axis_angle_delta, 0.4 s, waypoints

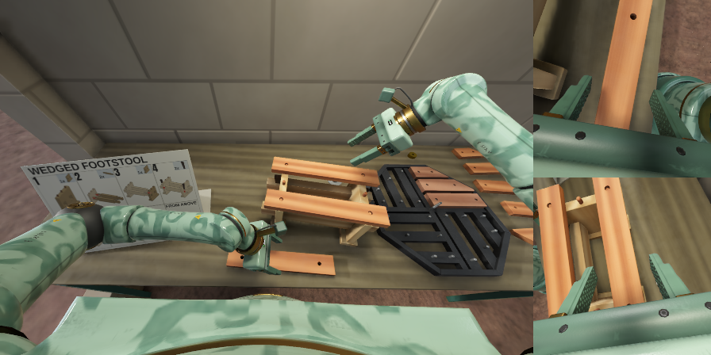R 489 -236 260, 8 58 -81, 99 -16 -1, 68. L 253 -24 71, -3 -53 -85, -100 6 0, 75. Base. Camera 118 2 618, 61 2 -80, 3 -100 0

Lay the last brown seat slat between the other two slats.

right position: 0.0 0.0 0.0
left position: 0.0 -0.9 -4.5; rotation: -0.95 -0.15 0.26 0.4
base: 0.0 0.0 0.0
